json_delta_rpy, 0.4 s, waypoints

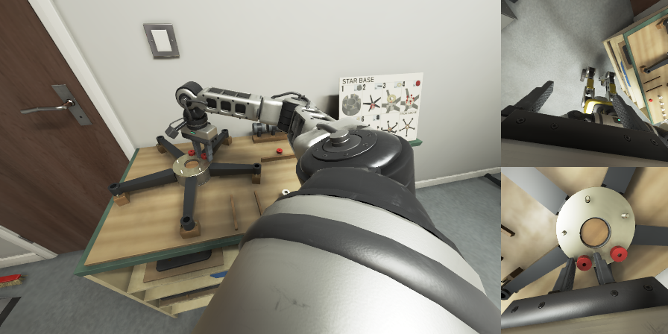R 459 -398 82, 0 0 -100, 100 6 0, 35. L 295 235 485, 0 0 -100, 0 -100 0, 110. Base. Head -60 42. Camera 82 -72 451, 37 -64 -67, -87 -50 0

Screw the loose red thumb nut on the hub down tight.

{"right": {"position": {"x": 0.0, "y": -0.2, "z": -0.3}, "rotation": {"roll": 0.0, "pitch": 0.0, "yaw": 55.2}}, "left": {"position": {"x": 0.3, "y": 0.0, "z": -0.1}}, "head": {"pan": 0.1, "tilt": 0.0}}
